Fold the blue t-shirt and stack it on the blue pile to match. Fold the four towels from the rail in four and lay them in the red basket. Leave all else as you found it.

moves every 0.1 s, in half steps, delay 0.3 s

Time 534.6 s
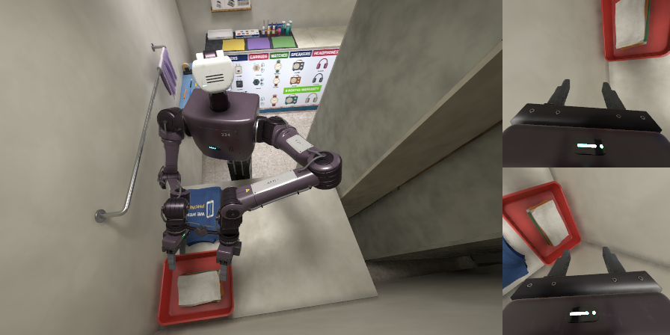C559 R428687263489574434488433427062e393702358 L473687255488574434513567573062e550614318

hold
hold
B494502494
B485505484
L500496509 B474509472
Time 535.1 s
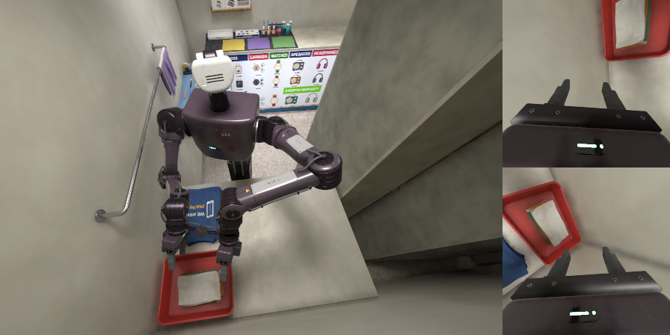C559 R428687263489574434488433427062e394701358 L473687255489575434513567573062e550614318

B465513461
B456516452
B450519445
B445521439
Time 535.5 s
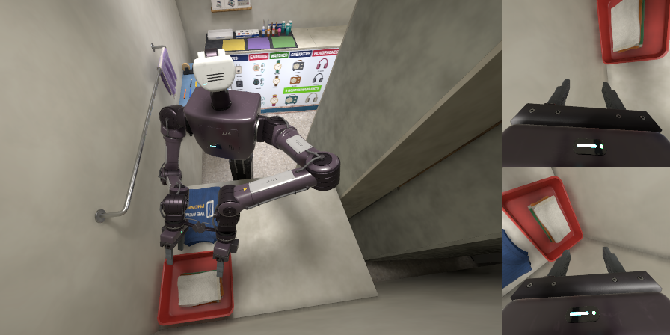C559 R424688270486575435484434427062e394701367 L469688259486575435516566573062e549614320

B442523435
B440523433
B441523433
B443523435
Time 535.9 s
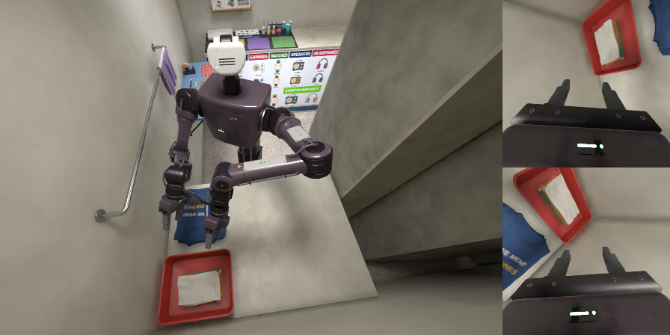C559 R414687301475574438472433431062e401701400 L457686283475574438528567569062e546614328

B446521440
R502500499 B452518447
B459515455
B468512464
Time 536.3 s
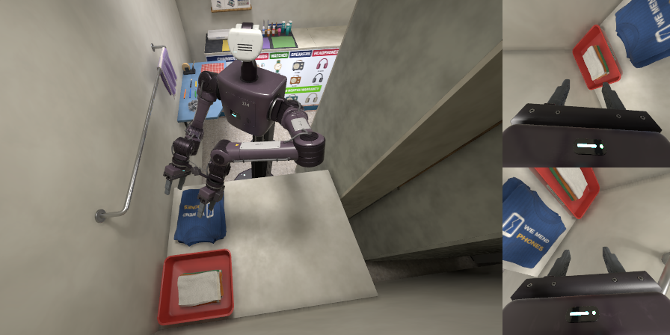C559 R409687333464574443460433437062e416701437 L447687308464574444540567563062e543614337

B477508475
B488504486
B496499494
B496493493
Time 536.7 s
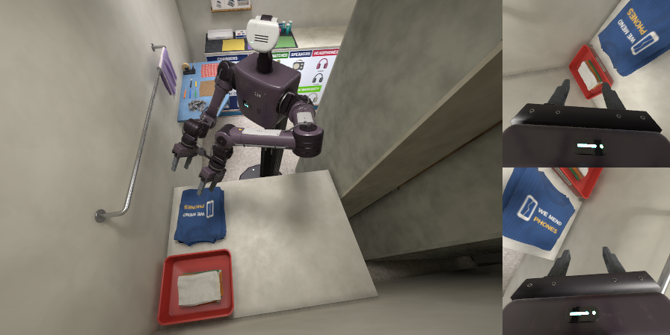C559 R410687364455574450450433445062e432702461 L444687333455574450550567555062e542614344

B491486486
B486479476
B480471468
B475465461
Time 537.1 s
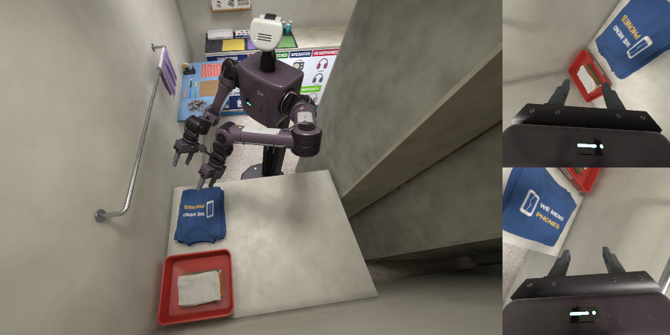C559 R409687369454575452449433446062e434701467 L442688337454575452552566554062e541614347

B471460455
B468455450
B465451445
B463449442
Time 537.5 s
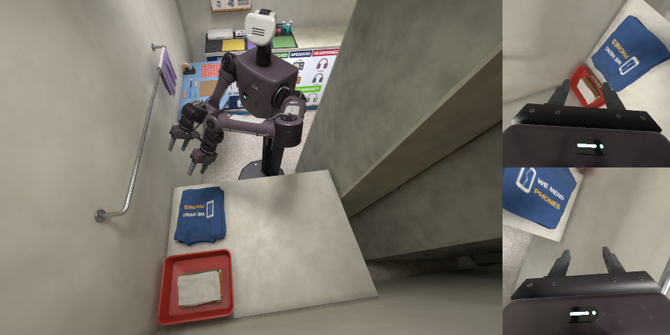C559 R398687396449574457444433451062e431702491 L428687361449574457557567548062e527613360

B461447440
B460446438
B460446437
B461447439
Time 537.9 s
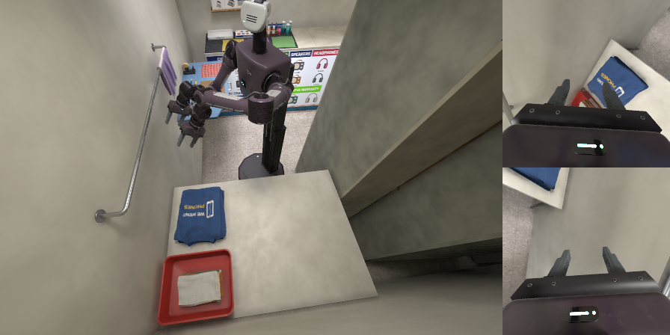C559 R383687444443574466436433461062e433701532 L407687404443575466564567538062e505614387

B462448442
B465452445
B468456450
B472461456
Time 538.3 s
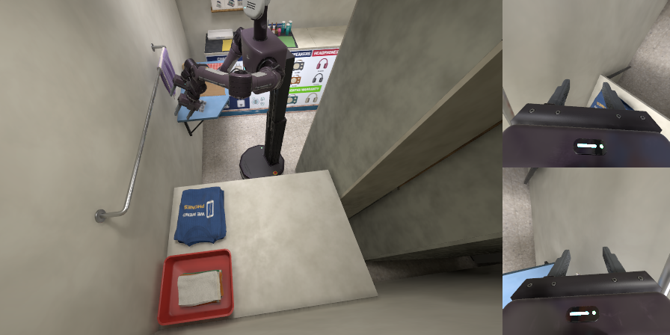C559 R378687502437574477430433475062e443701578 L393687458437574477570567525062e486614422

B476466462
B481472469
B486479477
B491487485
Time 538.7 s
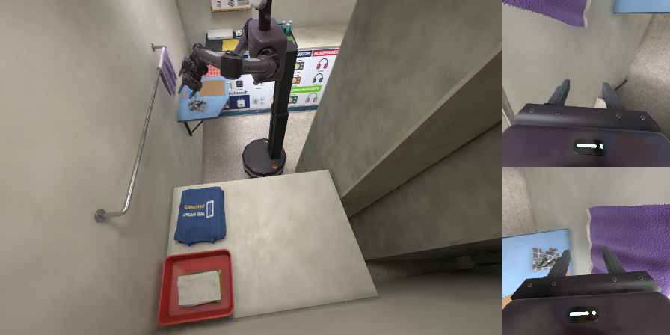C559 R381687549434574487427433486062e458702613 L390687504435574487573567514062e476614453

B496494493
hold
hold
hold
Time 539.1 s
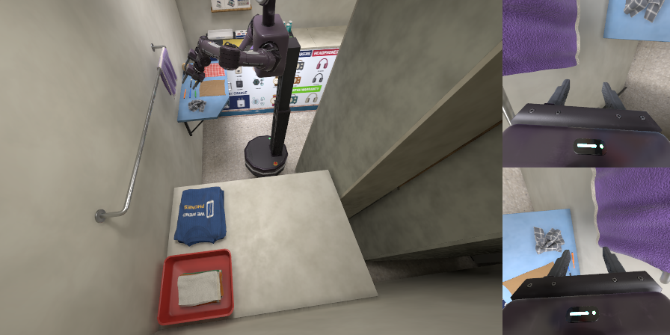C559 R386687571434574492426433492062e467701629 L391687526434574492574567508062e473614468

hold
hold
hold
hold
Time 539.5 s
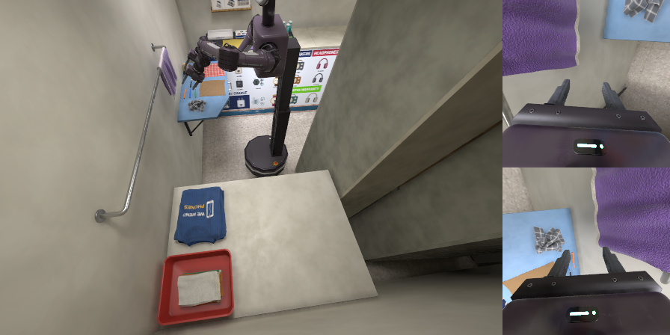C559 R385687570434574492426433491062e467702630 L390687524434575493574567509062e473614469

hold
hold
R501466506500500504500 L501466506500500504500
R500432512499500510500 L501432513499500510500
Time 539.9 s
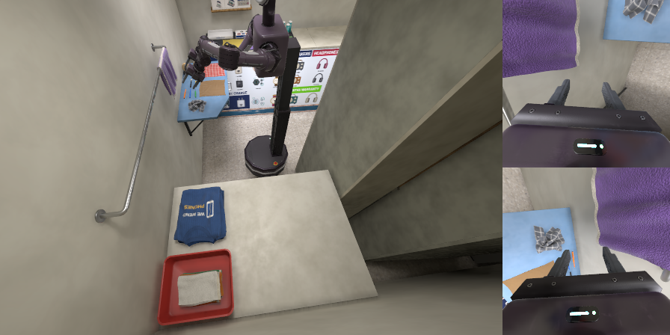C559 R386687571434574492426433492062e467701630 L391687525434574493574567508062e473614469

R498414517498500513500 L498414517498500513500
R495410519497500515500 L495410519497500515500e509466516
R488408516498500517500 L489408518498500517500
R485412513498500517500 L484412516498500517500
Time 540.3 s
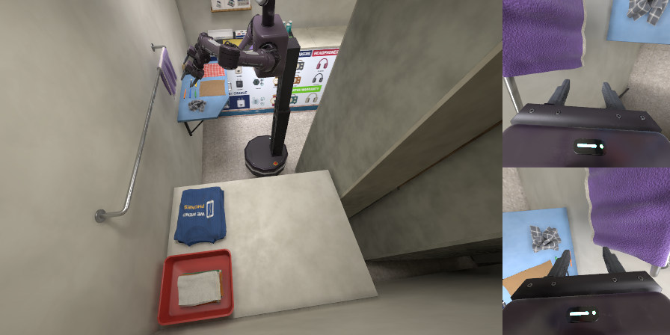C559 R385680572431572492429431492062e465700630 L390680526431572493572569508062e474611469

R481422511497500520500 L481424511497498520500
R475434509497500520500 L477434508497500520500
R474448508497500520500 L476448507497500520500
R472464504497500520500 L473462506497500520500e497492511
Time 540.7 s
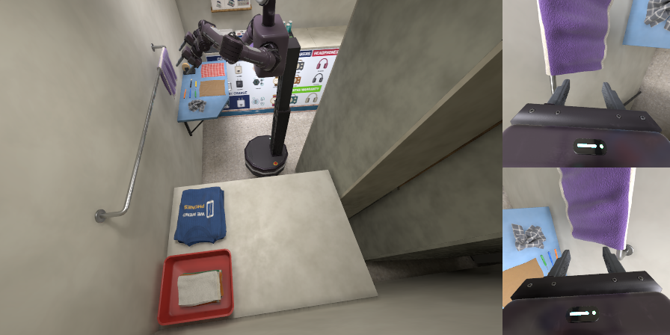C559 R383660575423563491437422493062e458694629 L388660530423563492563578507062e476604472

R469480502499500514500 L469480502499500514500
R463494500499500510500 L463496500499500510500
R454508496 L454510496
R446518494 L446516494
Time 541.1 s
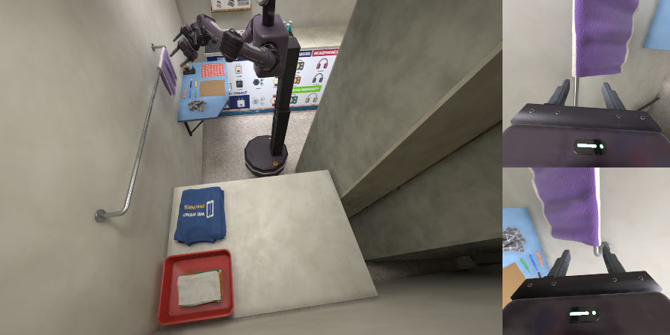C559 R376649577414551490450414494062e455690630 L381649531414551490550586506062e477602474

R448520493 L448520493
R458520494 L458520494
R478510498 L480510497e490506510
R498500501 L500500500
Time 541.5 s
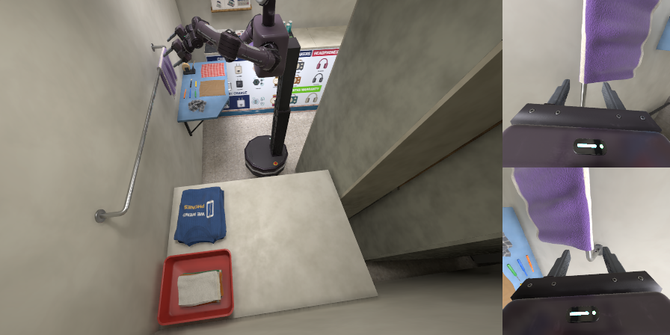C559 R366650576412547490453412495062e455690628 L371650530412547490547588505062e473605476

hold
hold
hold
hold
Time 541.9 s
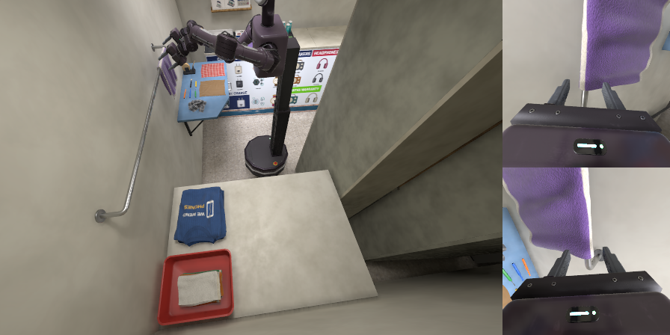C559 R359653575412547490453412495062e454690626 L364653529412547490547588505062e471606477

R498500501 L498502501
R498500501 L498502504
hold
hold
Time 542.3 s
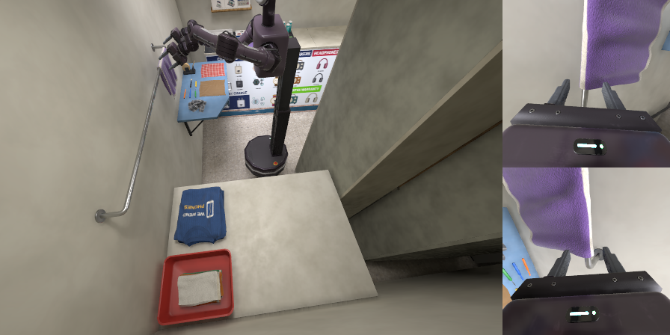C559 R359653575412547490454412495062e455690626 L365653529412547490546588505062e471606477

L505498502
hold
R501500502500500500496 L502500499
R496502500 L496502500
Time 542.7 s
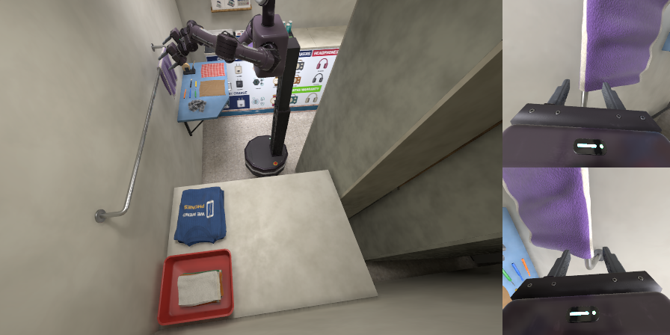C559 R359653575412547490453412495062e454690626 L364653530412547490547588505062e471606478

R493504499 L490506499
R491504500 L488506500
R491504500500500500496 L488504500
R493502499 L491504500
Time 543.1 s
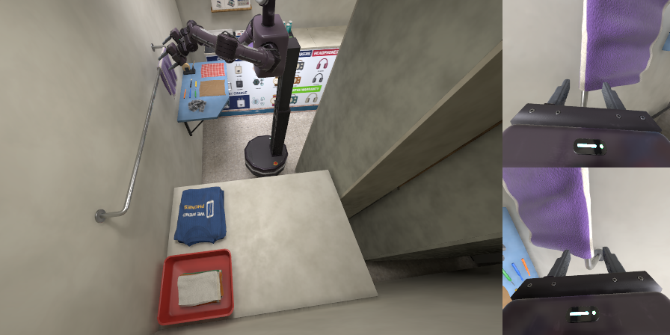C559 R358654575412547490453412495062e454690625 L363653529412547490546588505062e470606478

R493502499500500500496 L491506500
R491502500 L490504499
R491504500500500500496 L490506499500500500495
R490506499 L490506499
